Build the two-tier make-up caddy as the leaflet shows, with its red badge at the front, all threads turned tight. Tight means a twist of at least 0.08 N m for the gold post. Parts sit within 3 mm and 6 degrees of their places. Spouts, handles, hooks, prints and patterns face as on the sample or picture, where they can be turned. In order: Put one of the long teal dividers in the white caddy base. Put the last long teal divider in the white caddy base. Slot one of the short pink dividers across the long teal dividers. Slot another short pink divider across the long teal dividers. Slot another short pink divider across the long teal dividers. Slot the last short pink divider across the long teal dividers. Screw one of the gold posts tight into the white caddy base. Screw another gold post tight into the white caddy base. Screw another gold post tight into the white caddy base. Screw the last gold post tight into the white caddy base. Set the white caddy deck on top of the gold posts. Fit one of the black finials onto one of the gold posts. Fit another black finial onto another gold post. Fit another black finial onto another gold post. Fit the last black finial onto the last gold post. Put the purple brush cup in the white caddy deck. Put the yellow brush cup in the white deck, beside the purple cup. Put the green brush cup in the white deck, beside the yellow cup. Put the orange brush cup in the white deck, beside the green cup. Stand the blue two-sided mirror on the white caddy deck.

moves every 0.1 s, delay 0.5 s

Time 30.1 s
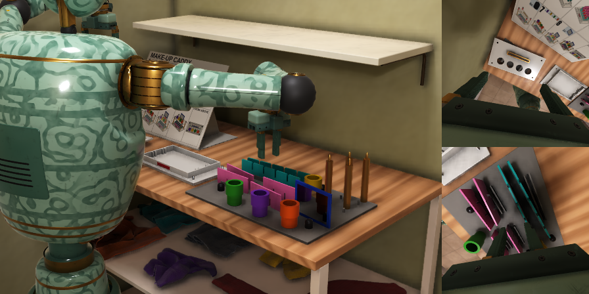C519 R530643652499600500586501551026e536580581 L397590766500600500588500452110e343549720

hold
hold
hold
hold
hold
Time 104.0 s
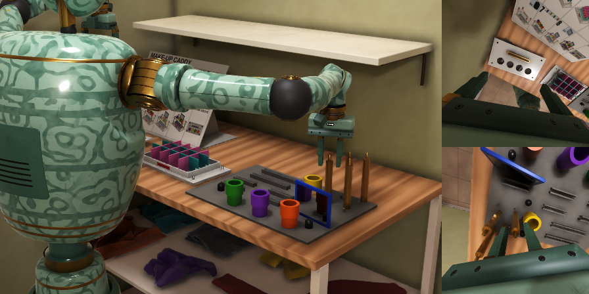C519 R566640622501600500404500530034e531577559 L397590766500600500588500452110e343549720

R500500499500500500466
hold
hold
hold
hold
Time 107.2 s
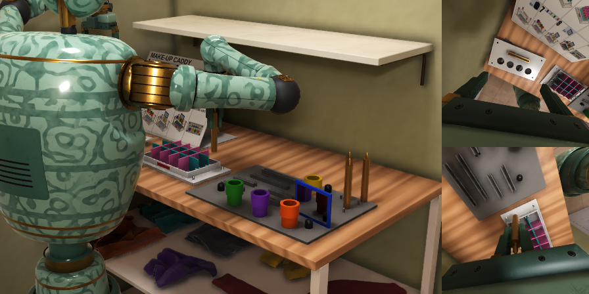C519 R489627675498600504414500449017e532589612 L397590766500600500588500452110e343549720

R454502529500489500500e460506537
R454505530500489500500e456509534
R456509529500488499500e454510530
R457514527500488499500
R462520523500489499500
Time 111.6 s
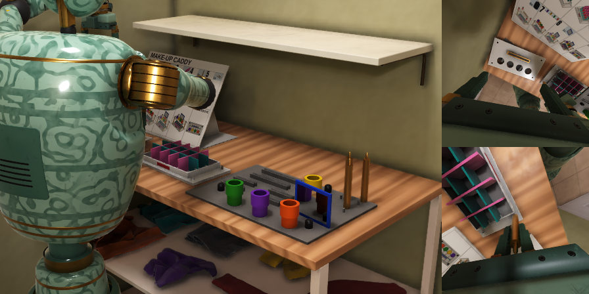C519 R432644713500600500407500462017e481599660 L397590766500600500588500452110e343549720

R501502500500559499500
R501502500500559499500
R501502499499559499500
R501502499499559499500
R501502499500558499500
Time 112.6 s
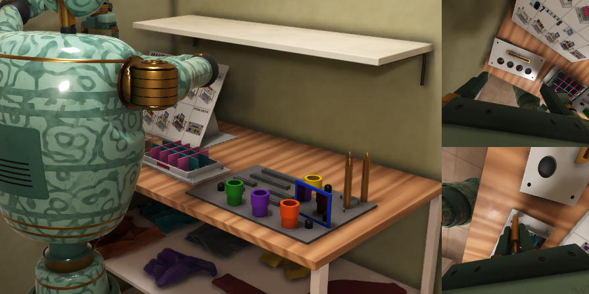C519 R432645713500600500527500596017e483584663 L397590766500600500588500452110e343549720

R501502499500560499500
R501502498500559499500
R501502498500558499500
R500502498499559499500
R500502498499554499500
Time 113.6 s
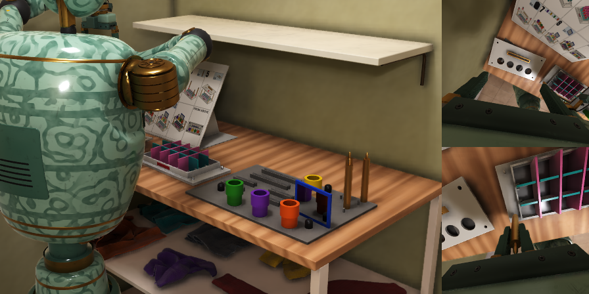C519 R432645713500600500560500420017e480567664 L397590766500600500588500452110e343549720

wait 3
R500500500500500500510
R500500500500500500507
R500500499500498500500
R500500498500480500500
R500501498500456500500
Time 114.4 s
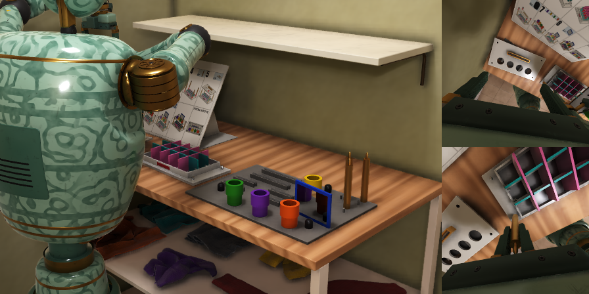C519 R432645713500600500542500409017e478564664 L397590766500600500588500452110e343549720

R500501499500444500500
R500501500500442500500
R500500500500442500500
R500500499500442500500
R499500499500442500500
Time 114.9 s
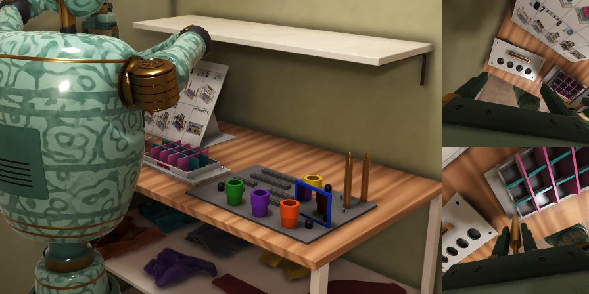C519 R432645713500600500554500416024e479566664 L397590766500600500588500452110e343549720

R499499500500441500500
R500499500500442500500
R500500499500441500500
R500500499500442500500
R500500499500443501500
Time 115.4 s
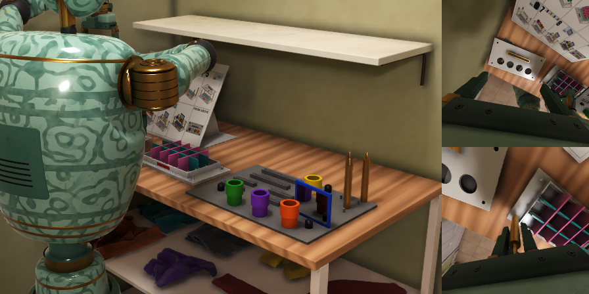C519 R432645713500600500600500509024e483576663 L397590766500600500588500452110e343549720

R500500500500442501500
R500500500500441500500
R500499500500441500500
R500499499500442500500
R500500499501442500500
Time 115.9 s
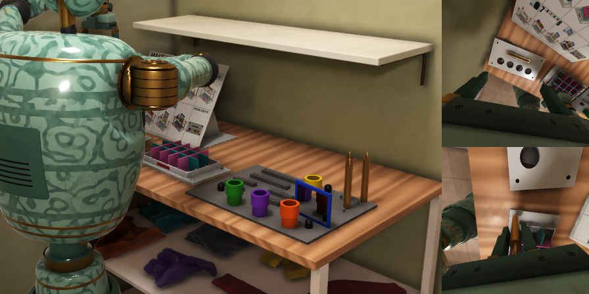C519 R432645713500600500536500593024e483584663 L397590766500600500588500452110e343549720

R500500500501441500500
R500500500500441500500
R499499499500442500500
R499499499500442501500
R500500499500443501487
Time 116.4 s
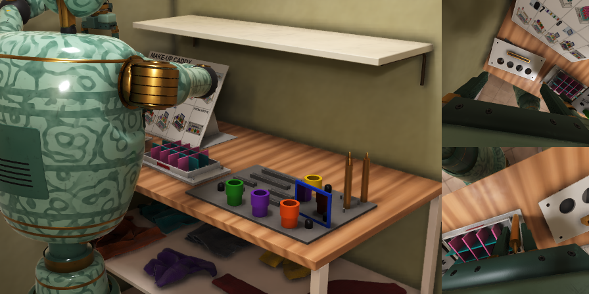C519 R432645713500600499432501573024e483592662 L397590766500600500588500452110e343549720

R500500500500461500500
R500500500500485499500
hold
R500500500500502500500
R500500500500520500500
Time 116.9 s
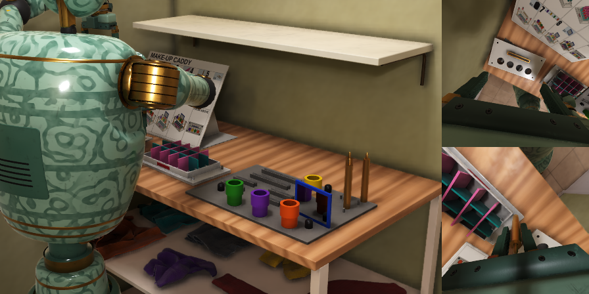C519 R432645713500600500404500471024e481599660 L397590766500600500588500452110e343549720

R500500500500544500500
R500500500500556500500
R500500500500559499500
R500500500500559499500
R501500500500558499500
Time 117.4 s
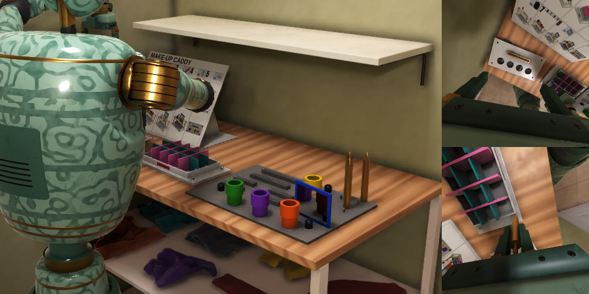C519 R432645713500600500419500441017e480600660 L397590766500600500588500452110e343549720

R501500500500559499500
R501500500500558499500
R501500500500558499500
R501500499500559499500
R501500499500558499500
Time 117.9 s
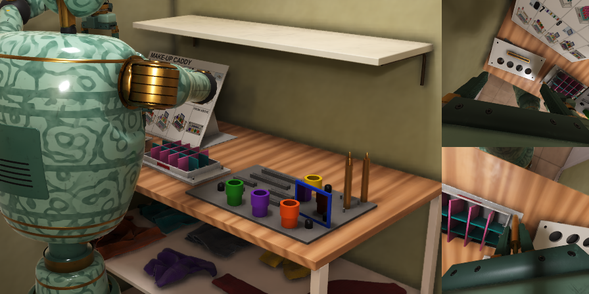C519 R432645713500600500406500534017e482594661 L397590766500600500588500452110e343549720

R501500499499559499500
R501500499499559499500
R501500499500558499500
R501500499500559500500
R501500499500558500500
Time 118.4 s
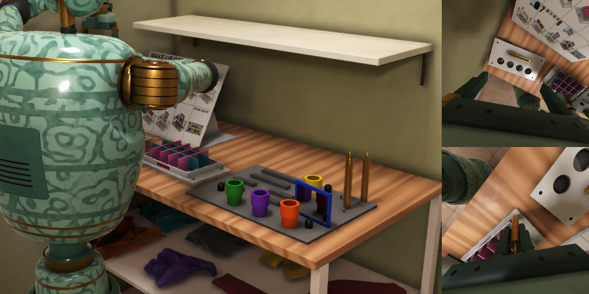C519 R432645713500600500490500599017e484587662 L397590766500600500588500452110e343549720

R501500498500558499500
R501500498500558499500
R500500498500559499500
R500500498500558499500
R500500498500559500500
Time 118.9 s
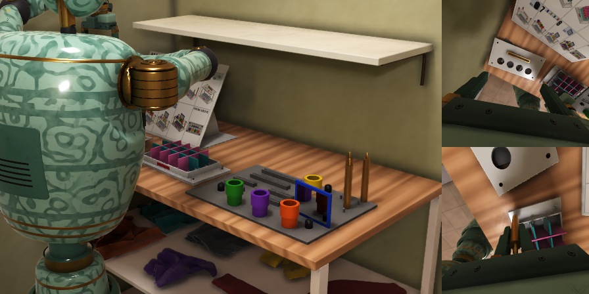C519 R432645713500600500585500553017e483579663 L397590766500600500588500452110e343549720

R500500498500557499500
R500500498499538499500
R500500498499515499500
hold
R500500499500500500500
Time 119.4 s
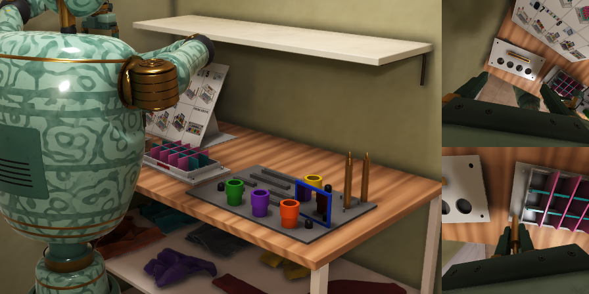C519 R432645713500600500585500447017e481570664 L397590766500600500588500452110e343549720

hold
hold
R500500499499500500510
R500500499499500500507
R500500499500498500500
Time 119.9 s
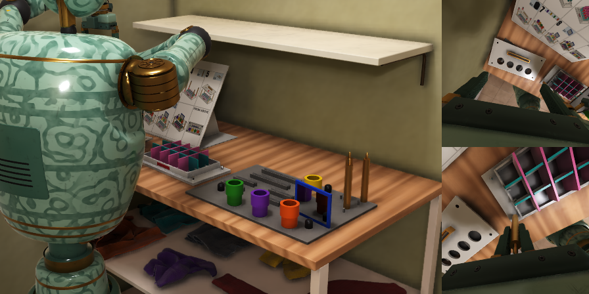C519 R432645713500600500543500410017e479566664 L397590766500600500588500452110e343549720

R500500499500480500500
R500499499500457500500
R500499500500445500500
R500500500500442500500
R500500500500442501500e505514499
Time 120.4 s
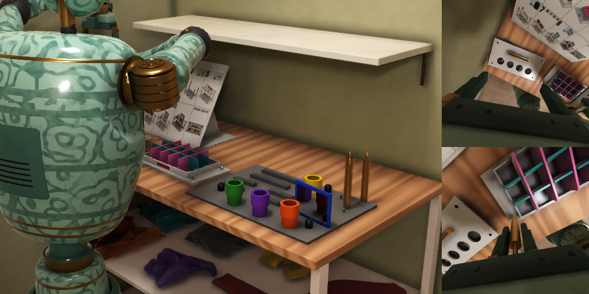C519 R432645713500600499543500410024e479566664 L397590766500600500588500452110e343549720

R500499500500441501500
R500499499500442500500
R500500499500442500500
R499500500500442501500
R500500500500442501500
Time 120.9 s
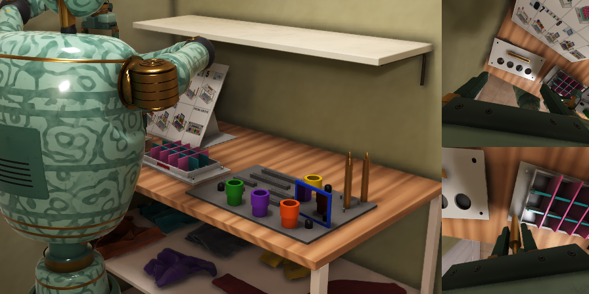C519 R432645713500600499597500476024e481573664 L397590766500600500588500452110e343549720

R500500499500441500500
R500500499501441500500
R500499500501442500500
R500499500500441500500
R499500499500442500500
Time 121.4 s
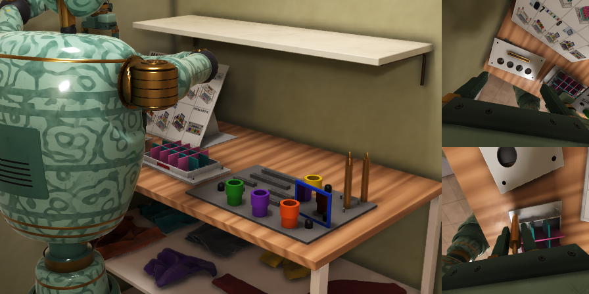C519 R432645713500600499565501576024e483581663 L397590766500600500588500452110e343549720

R499500499500442500500
R500499500500441500500
R500499500500442501500
R500500499500442501500
R500500499500441500500
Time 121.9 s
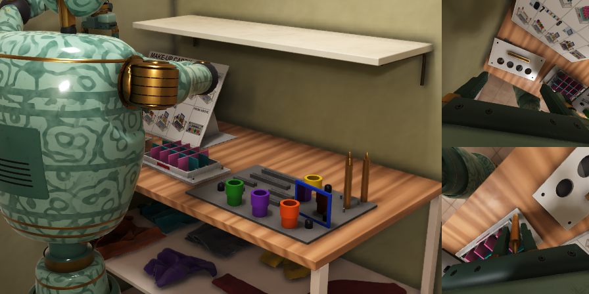C519 R432645713500600500460500592024e483589662 L397590766500600500588500452110e343549720

R500500500500442500500
R500500500500443500487
R500499499501462500500
R500499499501486500500
R500499499500497500500
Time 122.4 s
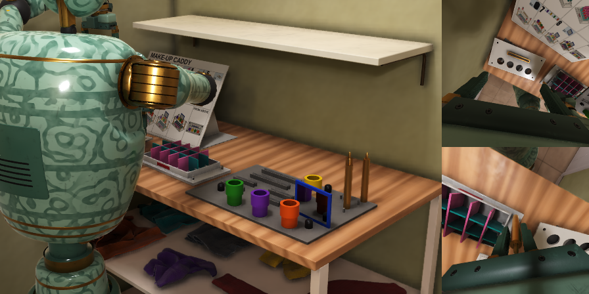C519 R432645713500600500400500504024e482596661 L397590766500600500588500452110e343549720

R500499499500502500500
R500499499500520500500
R500499499500544500500
R500499499500556500500
R500499499500559500500
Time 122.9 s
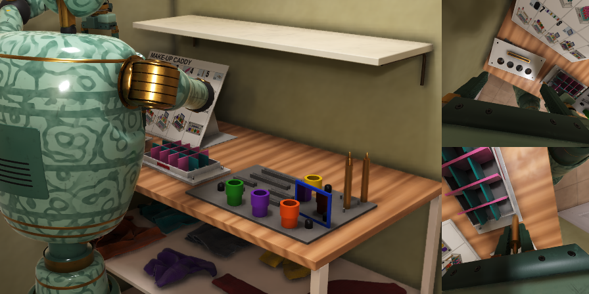C519 R432645713501600500420500440017e480600660 L397590766500600500588500452110e343549720

R500499499500558499500
R500500499500558499500
R501500499500559499500
R501500499500558499500
R501500499500557499500
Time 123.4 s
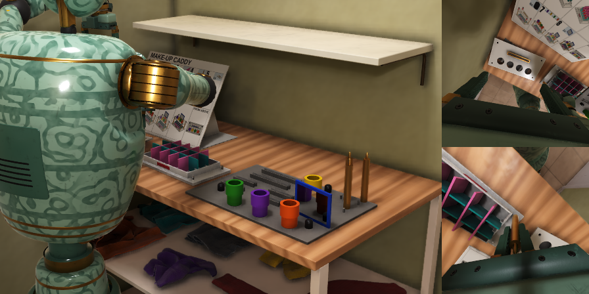C519 R432645713500600500400500502017e482597661 L397590766500600500588500452110e343549720

R501500499500558499500
R500500499499559499500
R500500499499559499500
R500500499500558499500
R501500499500559499500
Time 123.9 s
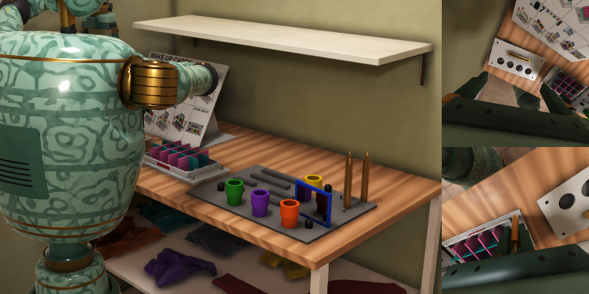C519 R432645713500600500458500591017e483590662 L397590766500600500588500452110e343549720

R501500499500558500500
R500500499500559500500
R500500499500558499500
R500500499499559499500
R500500499500559500500
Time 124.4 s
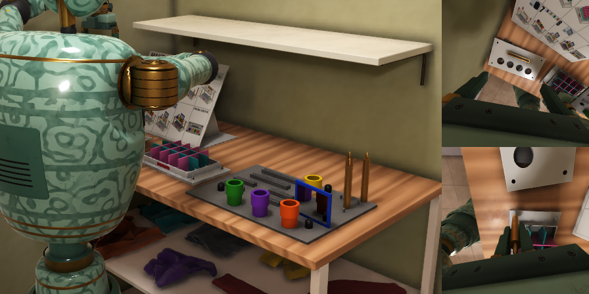C519 R432646713500600500563500578017e483582663 L397590766500600500588500452110e343549720

R500500499500558499500
R501500499500558499500
R501500499500556499500
R501500499500538499500
R501500499500515499500
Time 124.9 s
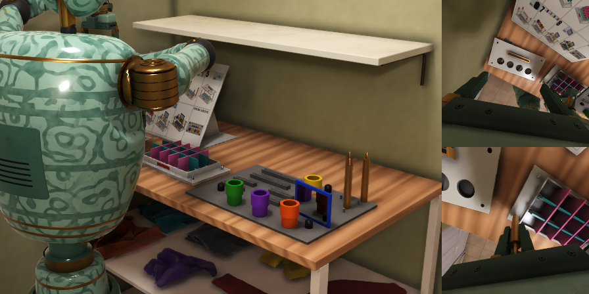C519 R432646713500600500597500477017e482574664 L397590766500600500588500452110e343549720

hold
hold
R501500499500499499510
R501500499500499499507
hold
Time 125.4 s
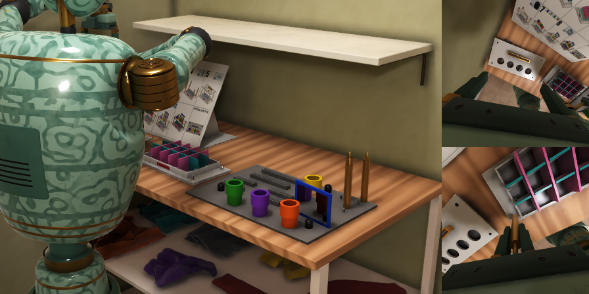C519 R432646713499600500543500410017e479566664 L397590766500600500588500452110e343549720

hold
R499499499500491500500
R499499499500470500500
R500499500500452500500
R500500500500445500500
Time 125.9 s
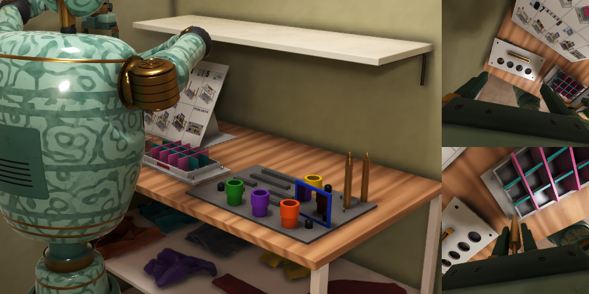C519 R432646713500600500542500409024e479566664 L397590766500600500588500452110e343549720

R500500500500445500500
R500499499499445500500
R500499499499446500500
R500500500500445501500
R500500500500444501500
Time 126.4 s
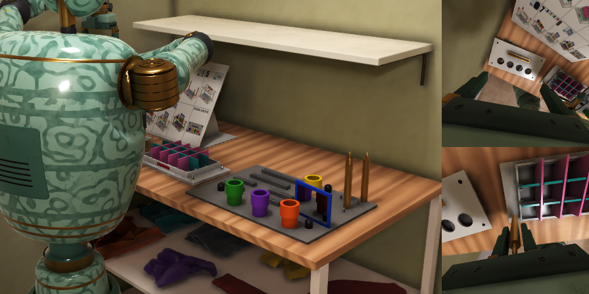C519 R432645713500600500581500442024e480569664 L397590766500600500588500452110e343549720

R500500499500446500500
R499500499500446500500
R500500500500446500500
R500500500500445500500
R500499500500445501500
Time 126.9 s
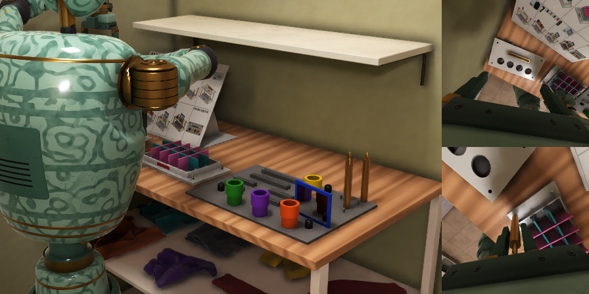C519 R432646713500600500591500542024e483578663 L397590766500600500588500452110e343549720

R500499499500445501500
R500500499501445500500
R500500499501446500500
R500499500500446500500
R500499500500445500500
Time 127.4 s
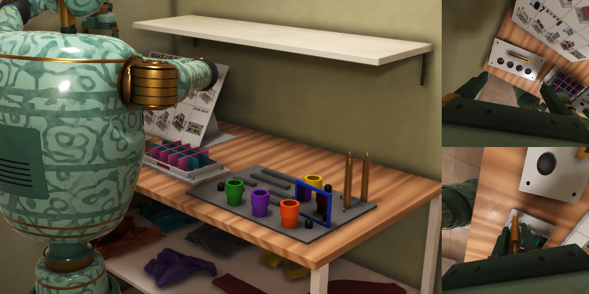C519 R432646713500600499509501600024e483586662 L397590766500600500588500452110e343549720

R499500499500445500500
R500500499500445500500
R500500500500445501500
R499500500500454501476
R499499499500476500500
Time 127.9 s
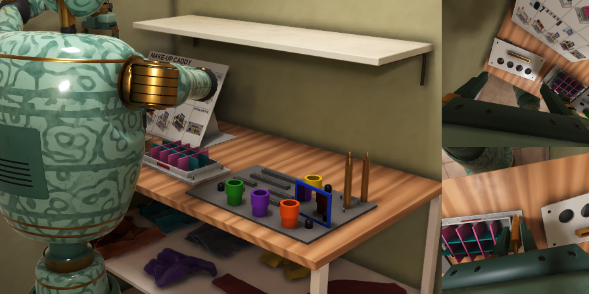C519 R432645713500600500419501558024e483593661 L397590766500600500588500452110e343549720

hold
hold
R500499499500509500500
R500500499500529500500
R500500499500546500500
